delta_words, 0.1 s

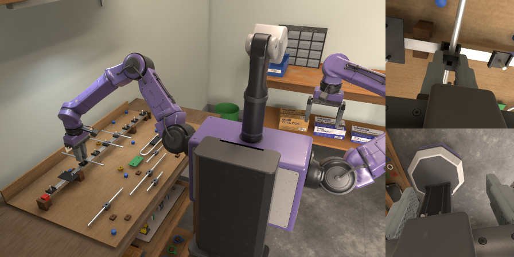R 474 559 969, 0 100 0, 92 0 -40, 94. L -476 759 1026, 0 100 0, 40 0 92, 19. Base. Camera 859, 0 52 85, 100 1 0

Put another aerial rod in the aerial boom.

R right 0 L right 1 down 15 close 19
